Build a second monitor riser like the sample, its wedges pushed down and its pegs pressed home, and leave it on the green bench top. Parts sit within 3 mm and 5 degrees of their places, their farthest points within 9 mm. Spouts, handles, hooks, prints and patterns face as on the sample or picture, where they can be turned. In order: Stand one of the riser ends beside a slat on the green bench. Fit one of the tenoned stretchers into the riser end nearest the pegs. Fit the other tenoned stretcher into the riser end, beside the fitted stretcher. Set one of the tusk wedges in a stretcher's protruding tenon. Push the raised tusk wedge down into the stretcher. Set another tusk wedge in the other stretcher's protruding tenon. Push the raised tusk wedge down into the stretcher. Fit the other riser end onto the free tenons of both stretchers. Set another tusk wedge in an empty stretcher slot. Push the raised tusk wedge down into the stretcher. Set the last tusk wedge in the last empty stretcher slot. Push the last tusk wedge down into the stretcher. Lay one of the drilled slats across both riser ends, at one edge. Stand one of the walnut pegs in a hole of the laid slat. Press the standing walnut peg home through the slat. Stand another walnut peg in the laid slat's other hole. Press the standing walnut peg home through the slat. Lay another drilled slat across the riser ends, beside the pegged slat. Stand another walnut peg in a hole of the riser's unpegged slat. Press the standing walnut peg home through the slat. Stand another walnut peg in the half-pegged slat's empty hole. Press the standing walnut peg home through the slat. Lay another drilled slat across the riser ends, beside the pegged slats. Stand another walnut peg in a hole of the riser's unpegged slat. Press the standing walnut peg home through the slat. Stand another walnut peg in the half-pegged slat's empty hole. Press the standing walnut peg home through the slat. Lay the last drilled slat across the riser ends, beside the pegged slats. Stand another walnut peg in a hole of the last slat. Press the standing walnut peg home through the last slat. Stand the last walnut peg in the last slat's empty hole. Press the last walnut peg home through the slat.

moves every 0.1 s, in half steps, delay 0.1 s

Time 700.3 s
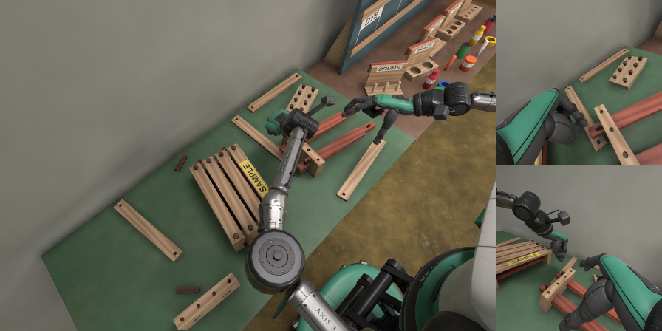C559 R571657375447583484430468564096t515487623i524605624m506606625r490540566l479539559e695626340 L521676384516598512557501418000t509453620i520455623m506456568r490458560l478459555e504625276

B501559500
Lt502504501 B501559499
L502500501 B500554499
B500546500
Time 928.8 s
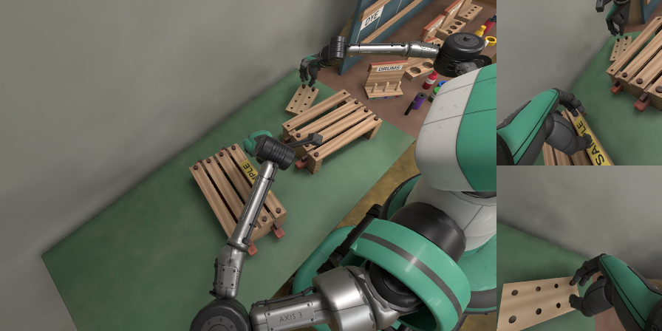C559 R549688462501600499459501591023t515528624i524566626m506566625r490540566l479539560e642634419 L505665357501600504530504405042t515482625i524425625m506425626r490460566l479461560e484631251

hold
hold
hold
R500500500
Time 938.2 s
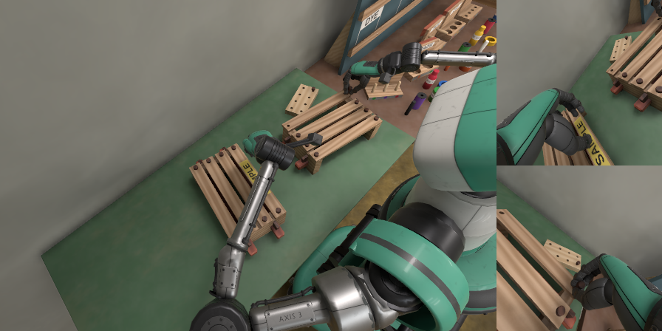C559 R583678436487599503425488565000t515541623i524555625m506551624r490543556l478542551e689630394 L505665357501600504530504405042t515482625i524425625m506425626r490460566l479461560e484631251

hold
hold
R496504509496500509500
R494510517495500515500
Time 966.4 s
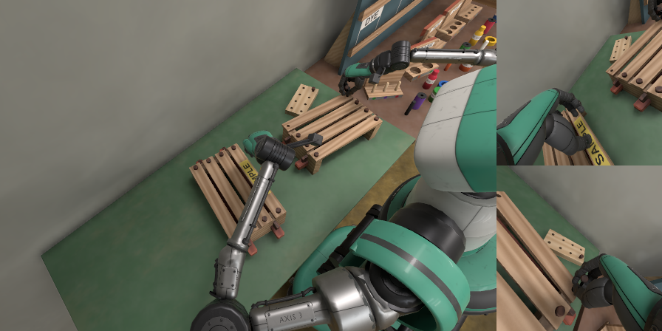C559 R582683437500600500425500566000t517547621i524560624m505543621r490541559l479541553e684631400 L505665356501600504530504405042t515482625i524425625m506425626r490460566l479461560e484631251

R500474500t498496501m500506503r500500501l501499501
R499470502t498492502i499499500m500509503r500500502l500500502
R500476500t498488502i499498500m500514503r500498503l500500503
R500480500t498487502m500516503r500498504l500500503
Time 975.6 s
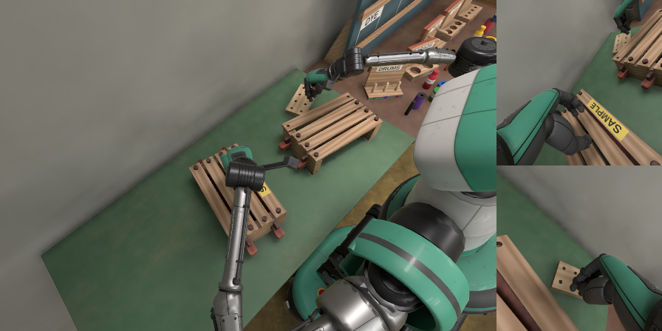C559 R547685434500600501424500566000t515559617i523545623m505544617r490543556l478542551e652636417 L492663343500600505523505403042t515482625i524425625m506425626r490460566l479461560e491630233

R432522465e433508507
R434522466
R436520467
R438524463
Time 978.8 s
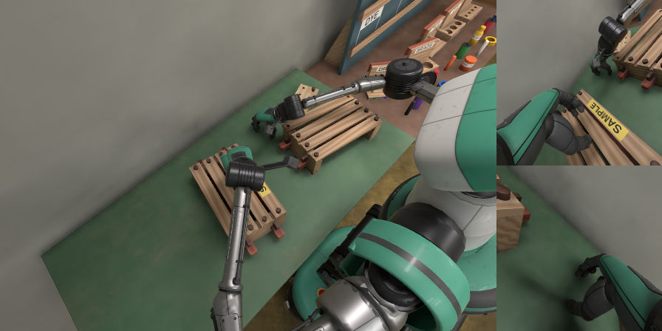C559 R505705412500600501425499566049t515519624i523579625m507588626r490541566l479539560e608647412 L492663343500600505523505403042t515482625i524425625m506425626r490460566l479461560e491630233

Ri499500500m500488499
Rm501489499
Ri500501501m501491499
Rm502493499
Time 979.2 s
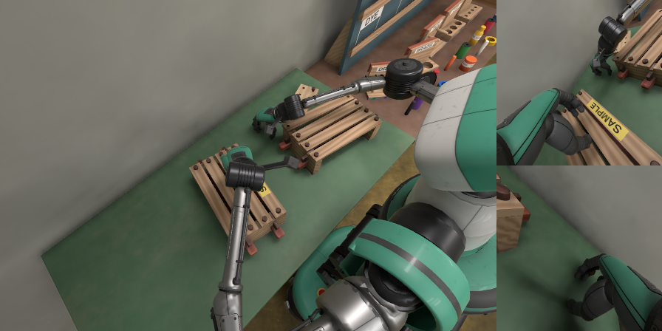C559 R505705412500600501425499566041t515519624i523574625m506576625r490541566l479539560e608647412 L492663343500600505523505403042t515482625i524425625m506425626r490460566l479461560e491630233

hold
hold
hold
Rm501498500
hold
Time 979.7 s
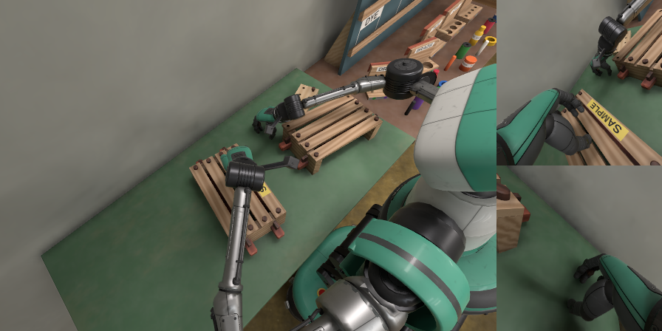C559 R505705412500600501425499566039t515519624i524574626m506572625r490541566l479539560e608647412 L492663343500600505523505403042t515482625i524425625m506425626r490460566l479461560e491630233

Ri498502500m501499500
hold
hold
Rm502499499
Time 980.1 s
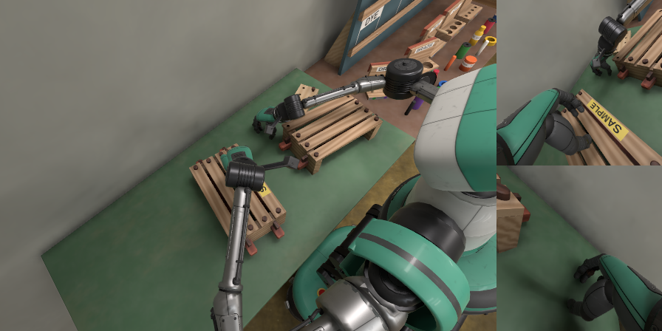C559 R505705412500600501425499566039t515519624i524574626m506573625r490541566l479539560e608647412 L492663343500600505523505403042t515482625i524425625m506425626r490460566l479461560e491630233

Ri498502499
hold
Rm502498500
Ri499504500
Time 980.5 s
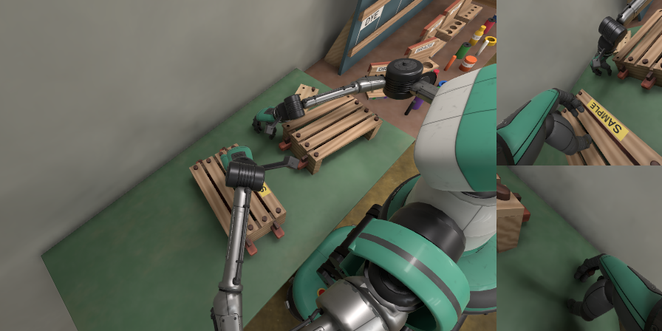C559 R505705412500600501425499566040t515519624i524573625m506575625r490541566l479539560e608647412 L492663343500600505523505403042t515482625i524425625m506425626r490460566l479461560e491630233

hold
hold
hold
hold
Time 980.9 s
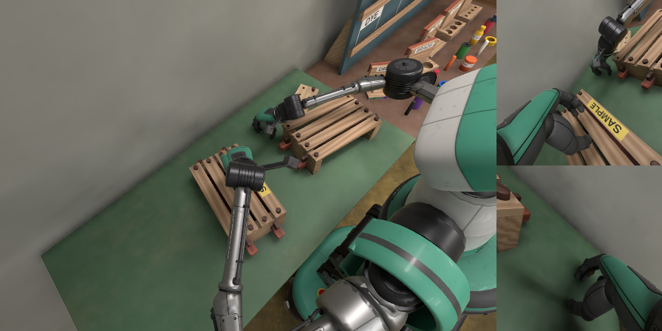C559 R505705412500600501425499566040t515519624i524574625m506575625r490541566l479539560e608647412 L492663343500600505523505403042t515482625i524425625m506425626r490460566l479461560e491630233

Ri498503501
Rm502496499
hold
hold
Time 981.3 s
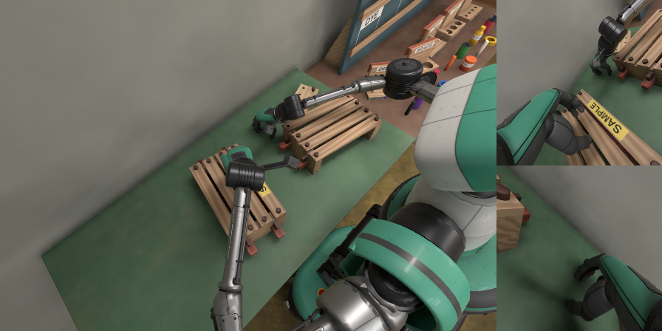C559 R505705412500600501425499566041t515520624i524575626m506575625r490541566l479539560e608647412 L492663343500600505523505403042t515482625i524425625m506425626r490460566l479461560e491630233

hold
hold
Rm501496500
hold
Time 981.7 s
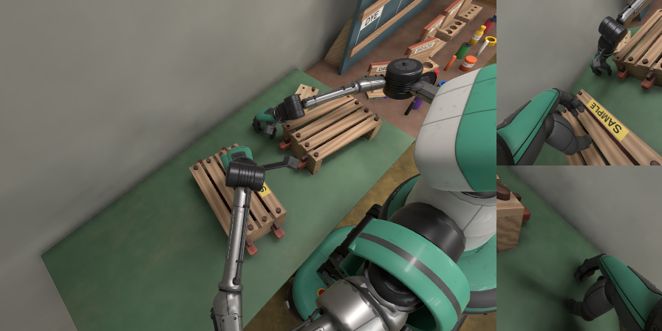C559 R505705412500600501425499566040t515520624i524575626m506575625r490541566l479539560e608647412 L492663343500600505523505403042t515482625i524425625m506425626r490460566l479461560e491630233

hold
Ri500500499m500499500
Rt500497501i500504501m500497499
Rt500488502i499514502m499485490
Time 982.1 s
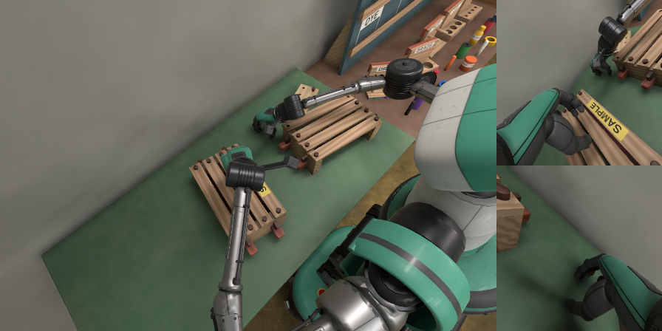C559 R505705412500600501425499566040t515519624i524574625m506575626r490541566l479539560e608647412 L492663343500600505523505403042t515482625i524425625m506425626r490460566l479461560e491630233

Rt500477501i496522501m500470469
Rt500474498i492525497m500473458
Rt500480497i493518496m502485465
Ri495510497
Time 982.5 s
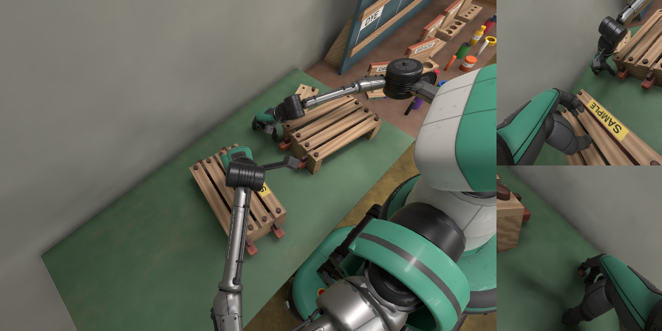C559 R505705412500600501425499566062t515495625i519599626m505545589r490541566l479539560e608647412 L492663343500600505523505403042t515482625i524425625m506425626r490460566l479461560e491630233

Rm501498493
Rm500500495
Ri499500500
Rm500501497
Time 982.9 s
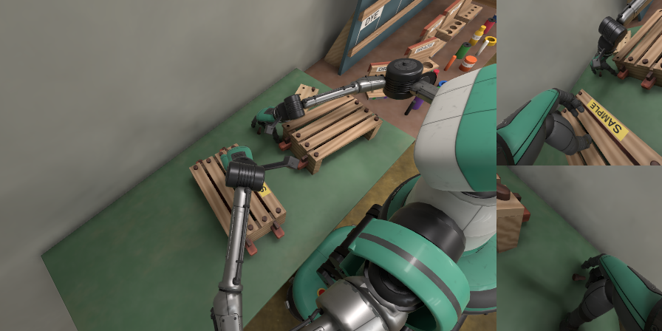C559 R505705412500600501425499566072t515488623i516606623m506543576r490541566l479539560e608647412 L492663343500600505523505403042t515482625i524425625m506425626r490460566l479461560e491630233

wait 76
R500496500i500498501
R499478497505496498500t500506502i500488502
R497462497511492494500t500511502i500482502
R494462495520488489500t500511501
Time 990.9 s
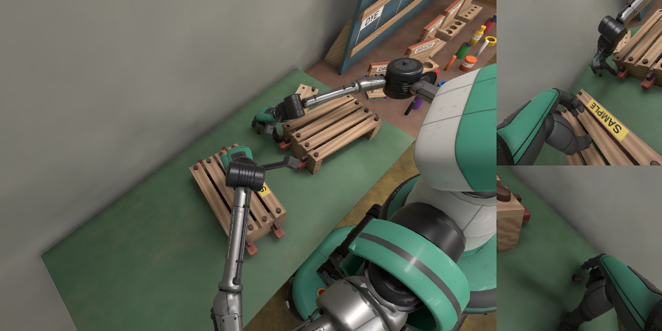C559 R505703412501600503424499565069t515489623i515602625m506544574r490541566l479539560e608647412 L492663343500600505523505403042t515482625i524425625m506425626r490460566l479461560e491630233

R493474492526482485500t500511500i500490500e474472495
R493482492531480485500t500509499i500490499e472470494
R493486492531480485500t500510500i500490500e475478491
R493490492531480485500t500511500i500489500
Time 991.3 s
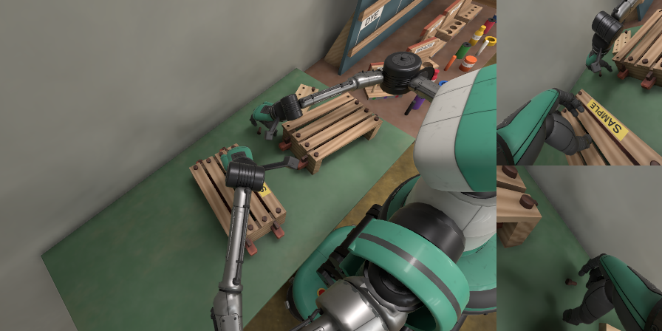C559 R504697411509597521416496555046t515503625i515584626m506544574r490541566l479539560e603641411 L492663343500600505523505403042t515482625i524425625m506425626r490460566l479461560e491630233

R493496492528480486500t500512500i500488500
R494504493528482486500t500510500i500489500
R494508493529482484500t500509500i500494500
R493510490531480485500t500510500i500496500
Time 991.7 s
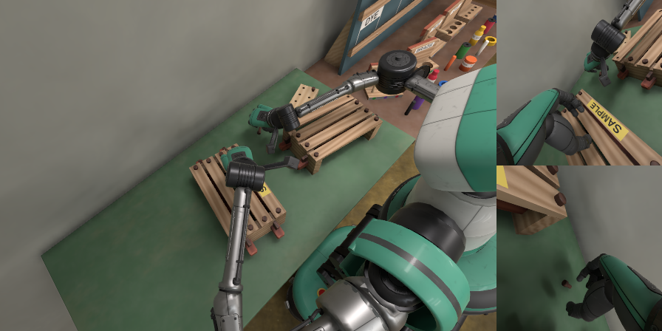C559 R503696411515589544409495541025t515516625i515570625m506544574r490541566l479539560e598639409 L492663343500600505523505403042t515482625i524425625m506425626r490460566l479461560e491630233

R494512493531480485500t500500499
R495516491528480486500t500504499i500493498m500500499r500500498l500500499
R496516494524484486500t500503500i500499500m500500501r499500500l501500500e482494487
R497510497515490491500i500501500l501500500
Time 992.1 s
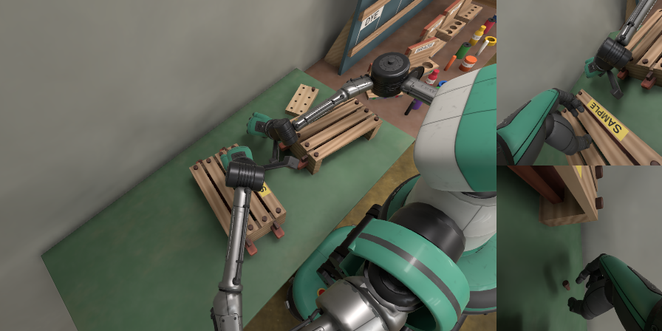C559 R502698410516575565403498526017t515522624i515565625m506544574r490541566l479539560e593638406 L492663343500600505523505403042t515482625i524425625m506425626r490460566l479461560e491630233

Rt500503501m500500501r500500501l500500501
Rt500503499i500497499m500500499l499500500
Rt500501500i500501500m500500499l499500500
Rl501500500
Rl501500500
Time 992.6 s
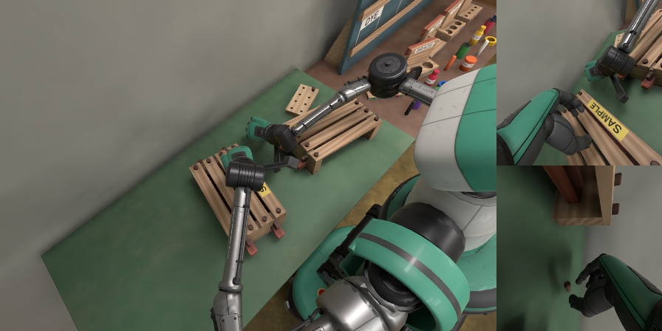C559 R501699410516570570402500522012t515527624i516565625m507544574r490541566l478539560e591637405 L492663343500600505523505403042t515482625i524425625m506425626r490460566l479461560e491630233

R500502500
R498512505
R493522510497500501500
R492526512
R496524514t500504500i500498500
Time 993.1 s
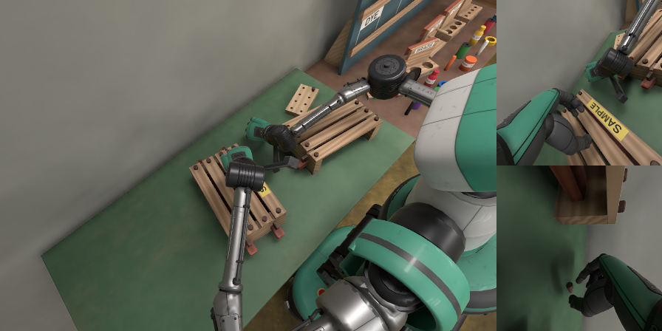C559 R500702411516570570402500522013t515527624i516566625m506544574r490541566l479539560e591639404 L492663343500600505523505403042t515482625i524425625m506425626r490460566l479461560e491630233

R499518508t500506500i500496500
R501512503
Rt500505500i500496500
Rt500505500i500495500
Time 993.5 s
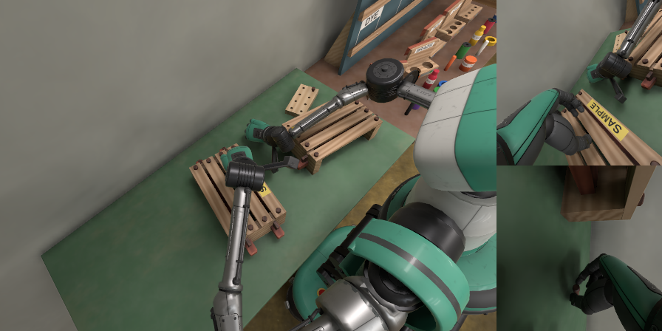C559 R500705413515570569402500522007t515531625i515564625m507544574r490541566l479539560e591641404 L492663343500600505523505403042t515482625i524425625m506425626r490460566l479461560e491630233

Rt500505500
Rt501505500i501494500
Rt501503499i501496499
Rt501507497i501491497m500500498r500500497l500500498
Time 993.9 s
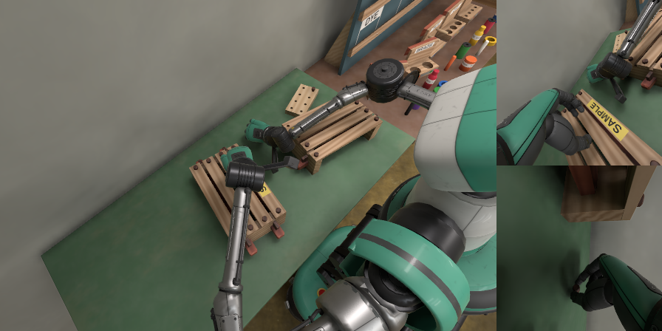C559 R500705413515570569402500522003t515535625i515562626m507544574r490541566l479539560e591641404 L492663343500600505523505403042t515482625i524425625m506425626r490460566l479461560e491630233

Rm500500497
Rt501509497i502490497m500500497r500500497l501500497
Rt501508498m500500497r500500497
Rm500500497r500500497l501501497
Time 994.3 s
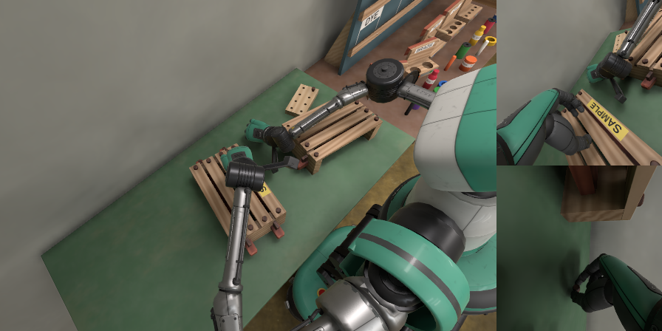C559 R500705413515570569402500522002t515536624i515561626m507544571r490540564l479539558e591641404 L492663343500600505523505403042t515482625i524425625m506425626r490460566l479461560e491630233

Rm500500497r500500497
R503500499
R503496499m500500497r500501497l500500498
R500492500
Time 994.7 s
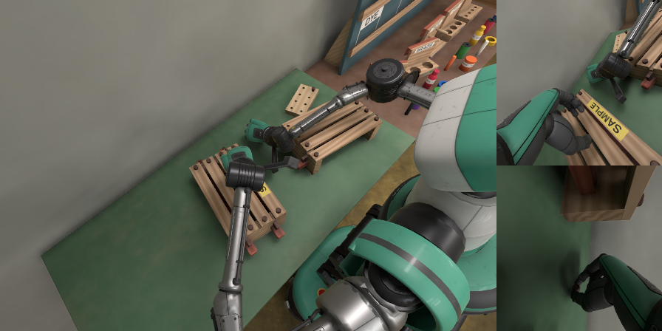C559 R500705413515570569402500522002t515536624i516561626m507544568r490540560l479540555e591641404 L492663343500600505523505403042t515482625i524425625m506425626r490460566l479461560e491630233

R500484500t500506498i500493498l500501499
R502472501499500502500t500505499r499501500l500501500
R504462500497500503500m500500501r499500501l500500501
R504456500494502504500i501494499e510474511
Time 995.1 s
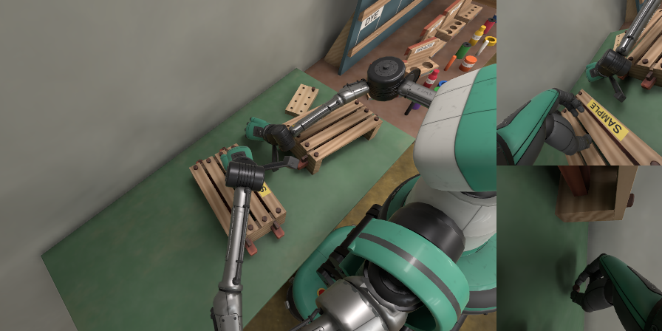C559 R500703413515571569402500521002t515535624i515561626m507544566r491541558l479540553e592640405 L492663343500600505523505403042t515482625i524425625m506425626r490460566l479461560e491630233

R507452499490506507500t501507498m500500502r500500501
R512456499487508510500
R516460498482510512500
R516464498480510515500
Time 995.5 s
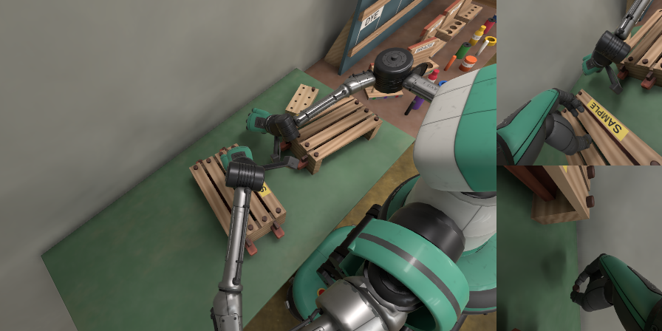C559 R501693412513576563403496525002t515535625i516561626m507544567r490541560l479540554e595635408 L492663343500600505523505403042t515482625i524425625m506425626r490460566l479461560e491630233

R516466498480510515500
R517468497478510514500
R517468497478510514500
R516468498480512515500e531490514
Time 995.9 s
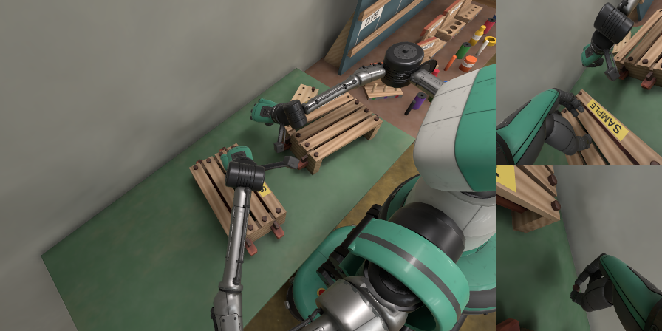C559 R505686411508586550406490533002t515536625i516561626m507544568r490541560l479540554e602634412 L492663343500600505523505403042t515482625i524425625m506425626r490460566l479461560e491630233

R518468499481512513500
R519468497478510514500
R519474497478510514500
R516476498480510515500
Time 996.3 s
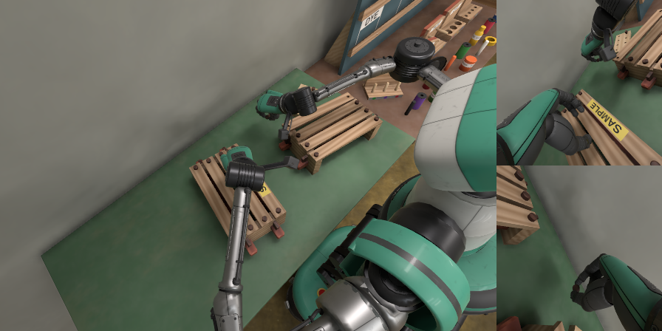C559 R508679410501594535411485542002t515536625i516561626m507544568r490541560l479540554e610633415 L492663343500600505523505403042t515482625i524425625m506425626r490460566l479461560e491630233

R516478498481510513500
R519480497479510513500
R519482497478510514500
R519484497480512515500
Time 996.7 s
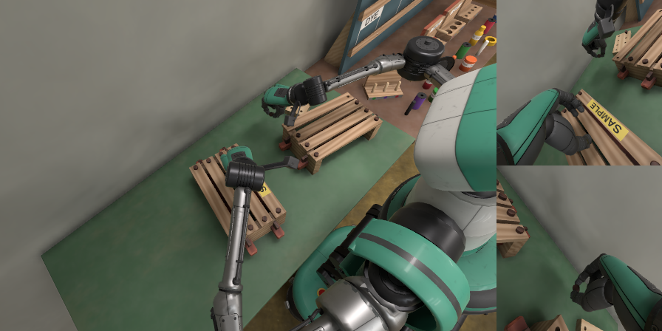C559 R512675409493598521416483551002t515536625i516561626m507544568r490541560l479540554e617634417 L492663343500600505523505403042t515482625i524425625m506425626r490460566l479461560e491630233

R518486499480512515500
R516488498478510514500
R517488497478510514500e532502506
R519492497481510513500e535502505
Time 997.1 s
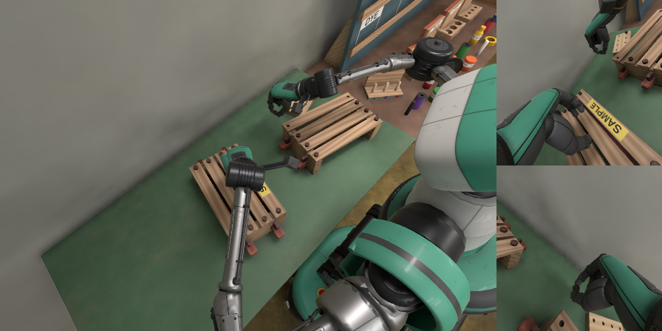C559 R515672408483598506423482561002t515536625i516561626m507544568r490541560l479540554e624636418 L492663343500600505523505403042t515482625i524425625m506425626r490460566l479461560e491630233

R519494497481510513500t500505499i501493498r500500501l500500501e536508503
R519496497480510515500e537510501
R519500497478510514500
R519500497478512514500
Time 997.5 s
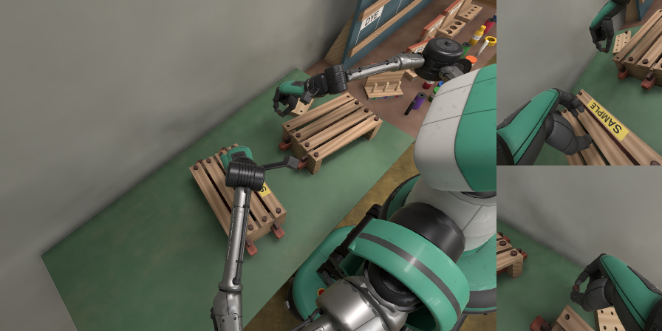C559 R519670407472596494430484569003t515535625i516561626m507544568r490541560l478540555e632637419 L492663343500600505523505403042t515482625i524425625m506425626r490460566l479461560e491630233

R519502497480512515500
R519502497480510515500
R520502496480510515500
R520504496481510513500
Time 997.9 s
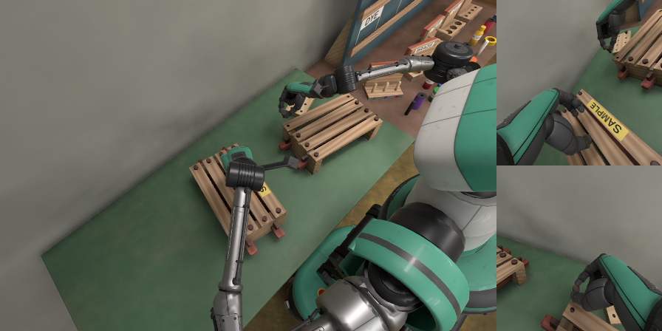C559 R522670406460590482437488577003t515535625i516561626m507544568r490541561l478540555e640640418 L492663343500600505523505403042t515482625i524425625m506425626r490460566l479461560e491630233

R517508497481510513500
R514514498482508512500
R512520497487506510500
R508522497490506507500
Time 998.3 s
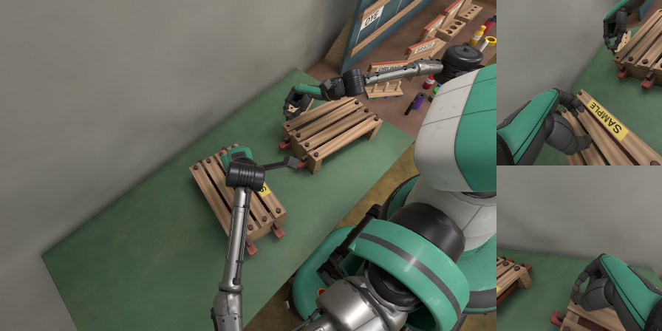C559 R525672405451583474444492582003t515535625i516561626m507544568r490541561l478540555e647643417 L492663343500600505523505403042t515482625i524425625m506425626r490460566l479461560e491630233

R505520498494504504500
R503512499
hold
hold
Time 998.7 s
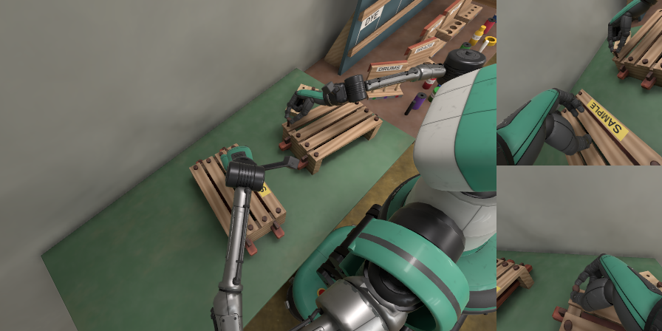C559 R527676404446579471447495585003t515535625i516561626m507544568r490541561l478540555e650645416 L492663343500600505523505403042t515482625i524425625m506425626r490460566l479461560e491630233

hold
R499502502492500499500
R498508505486500496500
R498510504
